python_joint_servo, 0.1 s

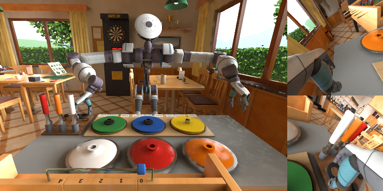R joints 104 78 -97 122 -142 83 -71, 604 -472 85, 0 0 -100, 58 -81 0, 60, tips 21 16 153, 30 97 154, 6 97 154. L joints 94 87 -75 109 56 -56 54, 666 576 172, -1 0 -100, -94 -35 1, 35, tips 21 -20 153, 21 -96 155, 8 -54 93. Torso joints 406. Base. Camera 1502 -50 505, -96 1 -29, 1 100 1
right.servo_j([1.810, 1.361, -1.693, 2.136, -2.480, 1.450, -1.232])
right.gripper.move(0.060)
right.move_thumb(0.021, 0.016, 0.153)
right.move_index(0.030, 0.097, 0.154)
right.move_middle(0.006, 0.097, 0.154)
left.servo_j([1.648, 1.522, -1.314, 1.907, 0.977, -0.970, 0.942])
left.gripper.move(0.035)
left.move_thumb(0.021, -0.020, 0.153)
left.move_index(0.021, -0.096, 0.155)
left.move_middle(0.008, -0.054, 0.093)
torso.move(0.406)
base.move(0.000, 0.000, 0.000)

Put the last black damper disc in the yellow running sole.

right.servo_j([1.835, 1.336, -1.720, 2.234, -2.476, 1.543, -1.153])
right.gripper.move(0.045)
right.move_thumb(0.022, 0.028, 0.152)
right.move_index(0.029, 0.089, 0.153)
right.move_middle(0.006, 0.092, 0.154)
left.servo_j([1.648, 1.519, -1.315, 1.904, 0.978, -0.970, 0.940])
